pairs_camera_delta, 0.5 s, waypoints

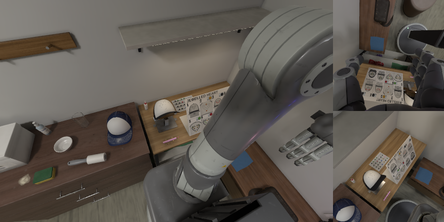R 548 136 529, 3 62 79, -86 41 -29, 136, tips 0 -81 176, 30 78 178, 0 78 178, -30 78 178. Camera 1709, 0 -60 -80

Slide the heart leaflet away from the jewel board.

position x=-85 y=-51 z=+54 rotation rx=-7.8 ry=-22.4 rz=-39.8 grip=-32 thumb thumb_x=+0 thumb_y=+13 thumb_z=+0 index index_x=+0 index_y=-22 index_z=+0 middle middle_x=+0 middle_y=-22 middle_z=+0 ring ring_x=+0 ring_y=-22 ring_z=+0
